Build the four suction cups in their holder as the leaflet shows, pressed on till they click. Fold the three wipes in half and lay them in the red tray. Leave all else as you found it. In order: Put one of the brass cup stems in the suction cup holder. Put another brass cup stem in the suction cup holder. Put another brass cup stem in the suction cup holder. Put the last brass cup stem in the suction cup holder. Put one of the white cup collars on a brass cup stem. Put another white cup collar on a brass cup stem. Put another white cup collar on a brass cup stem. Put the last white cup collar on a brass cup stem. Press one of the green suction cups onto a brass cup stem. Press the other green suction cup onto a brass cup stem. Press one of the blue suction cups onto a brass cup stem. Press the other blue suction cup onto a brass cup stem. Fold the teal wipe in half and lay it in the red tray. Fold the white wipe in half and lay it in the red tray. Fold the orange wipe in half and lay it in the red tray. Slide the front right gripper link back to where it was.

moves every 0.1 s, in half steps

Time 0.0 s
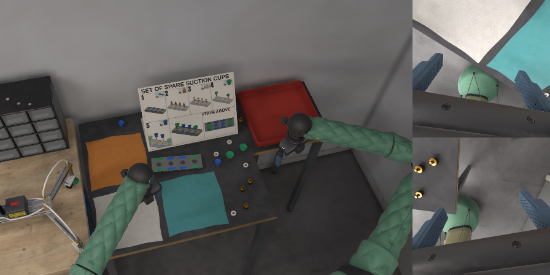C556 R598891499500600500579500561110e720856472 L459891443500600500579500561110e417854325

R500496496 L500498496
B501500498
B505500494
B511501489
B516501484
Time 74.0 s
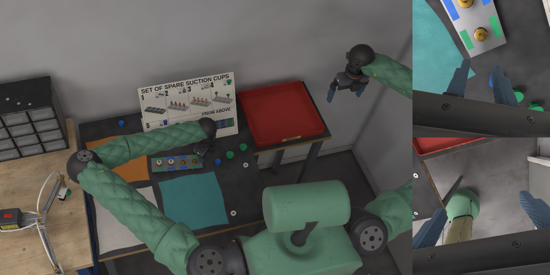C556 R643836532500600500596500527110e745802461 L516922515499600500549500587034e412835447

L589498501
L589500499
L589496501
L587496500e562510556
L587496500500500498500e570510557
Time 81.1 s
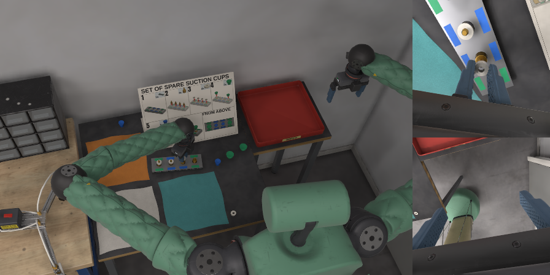C556 R643836533500600500596500527110e746802461 L491925516500600500550501587019e401836433

L498502498
L498502498
L498504498
L498504498
L500504496
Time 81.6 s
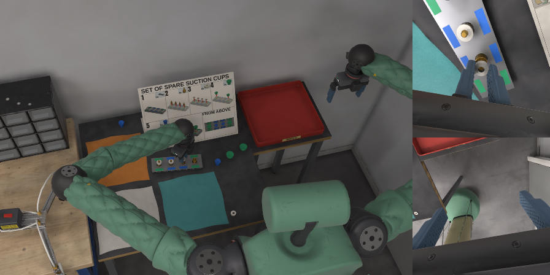C556 R643836532500600500596500527110e746802461 L491927516500600500550500587019e402837433

L500504496e505500509
L498506498
L498504498
L500506498
L500506498
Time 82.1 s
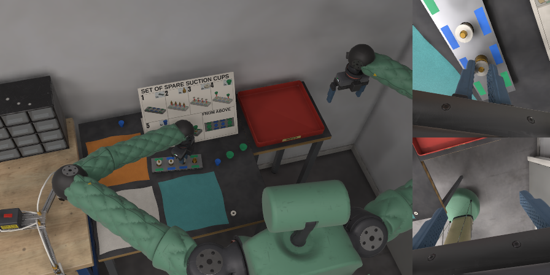C556 R643836532500600500596500527110e746802461 L491929516500600500550500587019e402837434

L498506498
L498506498
hold
hold
hold
hold
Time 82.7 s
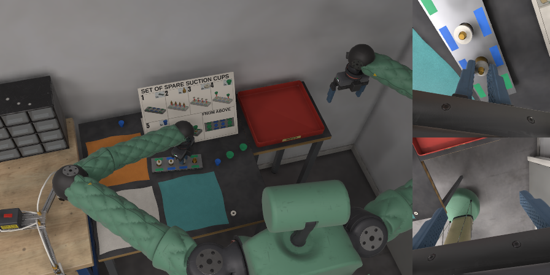C556 R643836532500600500596500527110e746802461 L491930516500600500550500587019e402838434

L498498496500500500514
hold
L498496498
hold
hold
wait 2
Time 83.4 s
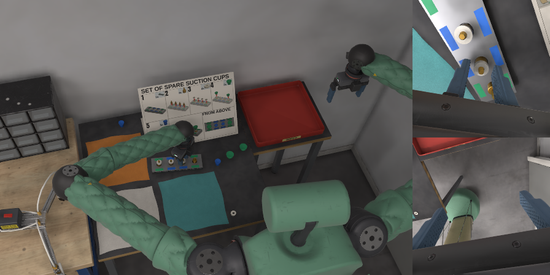C556 R643836532500600500596500527110e746802461 L491930516500600499550501587033e402838434

L500488498
L500476496
L503466492
L508462487
L524470471e503488506
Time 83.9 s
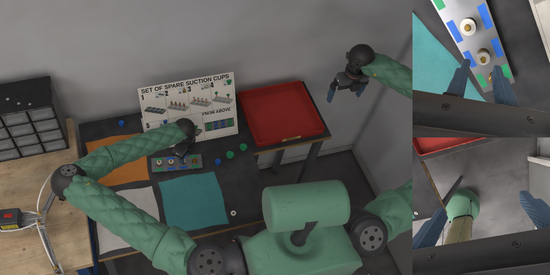C556 R643836532500600500596500527110e746802461 L493923514500600500550500587033e401835433

L540482452e505496509
L554492440e508506513
L561496433e512508518
L563498429e515508522
L563498427e515512522
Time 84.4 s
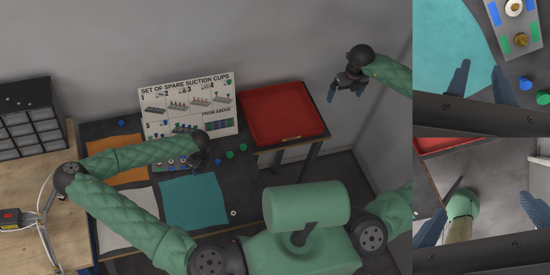C556 R643836532500600500596500526110e746803461 L508922498499600500550500587033e403835435

L563498427e517514524
L563498427e521512529
L563500427500500498500e524514531
L565498427e524514533
L563498429e532516538
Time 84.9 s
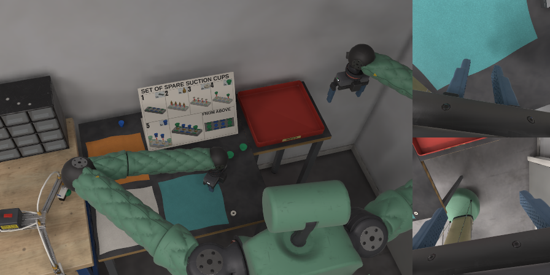C556 R643836532500600500596500527110e745802461 L526922479500600500550500587033e408837442

L563498429e537518543
L563498427e541520545
L563498429500500500503e543520547
L556504436
L547510445
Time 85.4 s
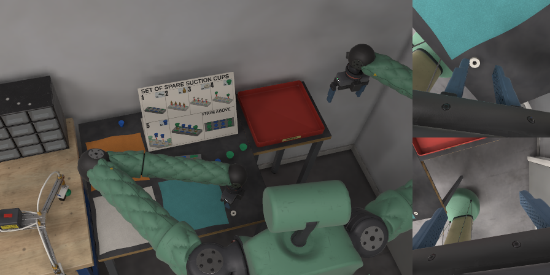C556 R643836532500600500596500527110e745802461 L542922462500600500550500587036e418842454

L529526461
L515542480
L503546492e510530503
L498542496
L498532500
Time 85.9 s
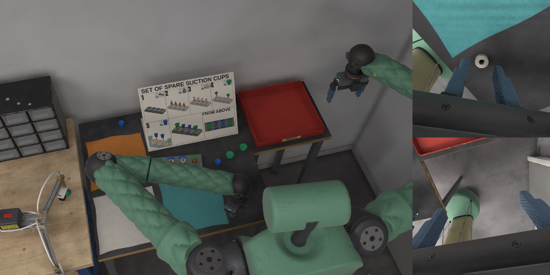C556 R643836532500600500596500527110e745802461 L545933458500600500550500587036e423851457

L498526498
L500516498
L500510498
L498504498
L498504498
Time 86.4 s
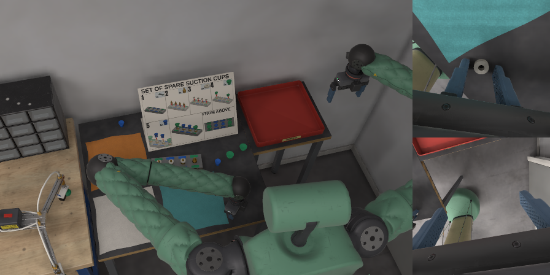C556 R643836532500600500596500526110e745802461 L545937458500600500550500587036e423854456

hold
hold
L498496498500500500463
hold
hold
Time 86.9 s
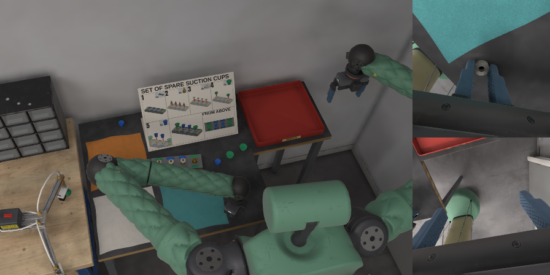C556 R643836532500600500596500527110e745802461 L545937458500600500550500587020e423854456

hold
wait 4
Re497492508 L500486496
L500472496
L498454498
L496444498
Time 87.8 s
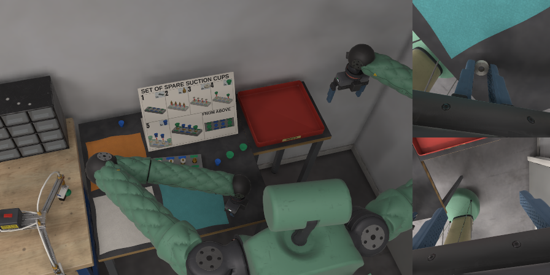C556 R643836532500600500596500527110e746801461 L545932458500600500550500587020e423851456

L493434507e490456501
L486436516e488450497
L474450533e480456485
L464468548e469470474
L454484561e467476470
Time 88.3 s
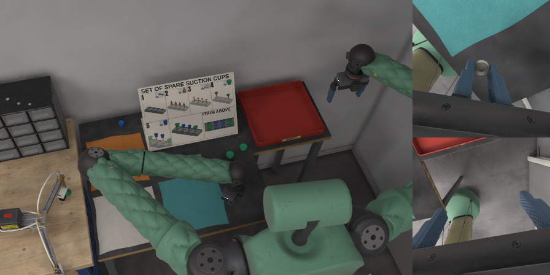C556 R643836532500600500596500527110e745801461 L540919465500600500550500587020e417840453

L447494570e469478470
L444498576502498500500
L446498576
L449496572
L447498574e486488484
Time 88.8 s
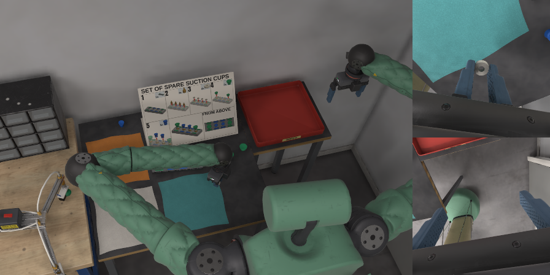C556 R643836533500600500596500526110e746802461 L526918485500600500549500587020e410836445

L447498572
L445496574
L447498570
L450498566e498500498
L454498561e502498502
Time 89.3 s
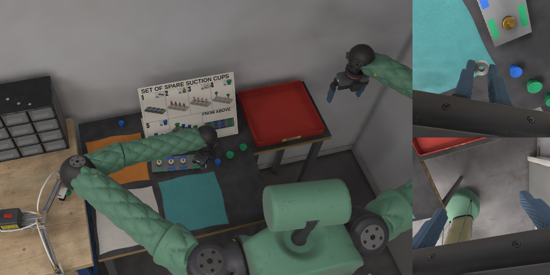C556 R643836532500600500596500527110e746801461 L512918505500600500549500587020e407834441

L461496554e505498507
L469496543e505502507
L474498535e507502509
L481500524
L488502515
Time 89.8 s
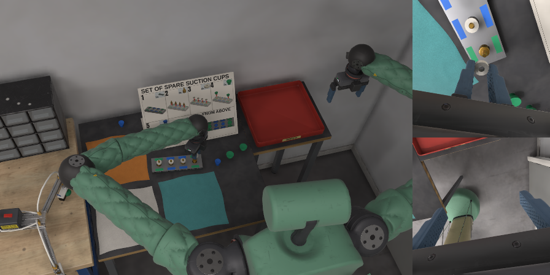C556 R643836532500600500596500527110e746802461 L505918516500600500549500587020e407833441

L493498505
hold
L498498498
hold
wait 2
L498500498
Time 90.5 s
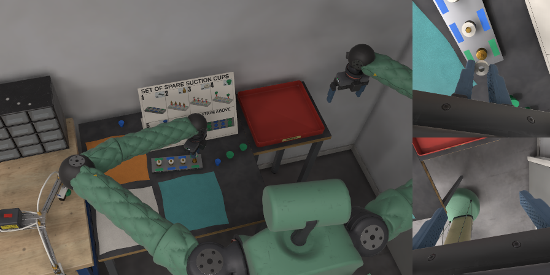C556 R643836532500600500596500527110e746802461 L504919517500600500549500587020e407833441

L500504498500502500500
L500508498
L500510498
L498510498
L498508498
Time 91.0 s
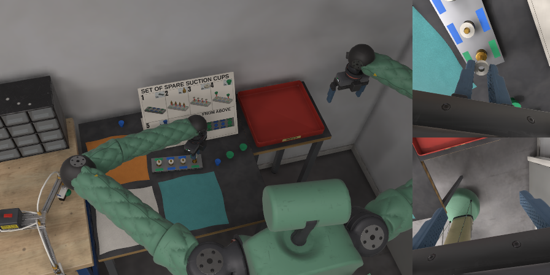C556 R643836533500600500596500527110e746802461 L504922518500600500550500587020e407835442

L498508498
L498508498
L498508498
L500508498
L500506496
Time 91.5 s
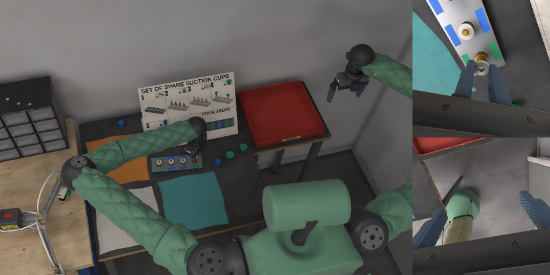C556 R643836532500600500596500527110e746802461 L504924518500600500550500587020e408836442

L498504496
L498504498
L498504498
L498502498
L498502498
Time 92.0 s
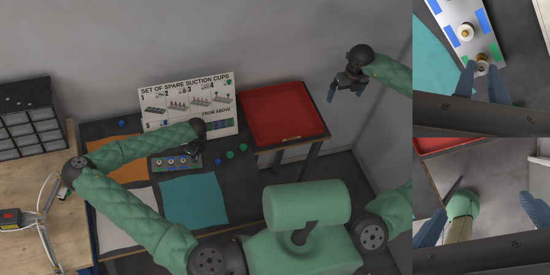C556 R643836532500600500596500527110e746802461 L504926518500600500550500587020e408837442

L500504496
L500506496
L498506498
L498506498
L498506498
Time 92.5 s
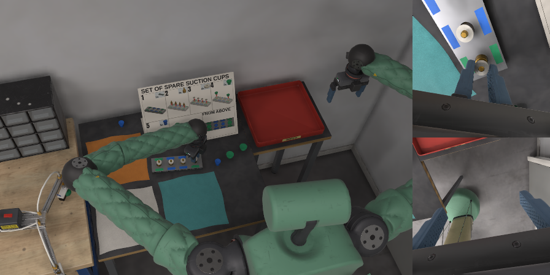C556 R643836532500600500596500527110e746802461 L504928518500600500550500587020e408838442

L498506498
L498506498e507502509
L498506498
hold
hold
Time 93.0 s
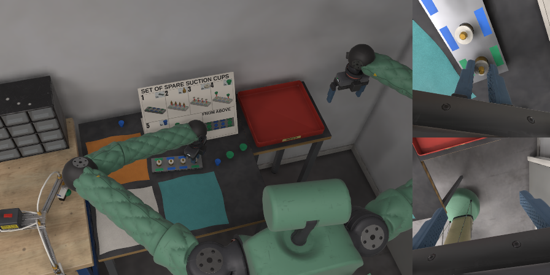C556 R643836532500600500596500527110e746802461 L504930518500600500550500587020e408838443

hold
hold
L500498498500500498514
hold
L498496498500500500500
hold
